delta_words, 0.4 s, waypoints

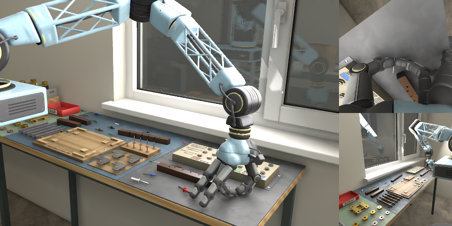R 203 506 920, -1 100 -8, -92 -4 -39, 0, tips 0 -14 157, 30 120 161, 0 7 160, -30 119 162. Camera 509, 1 27 96, 100 -2 0

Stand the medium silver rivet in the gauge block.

R up 17 tipaway 0t500503499i500487509m500494497r500494505
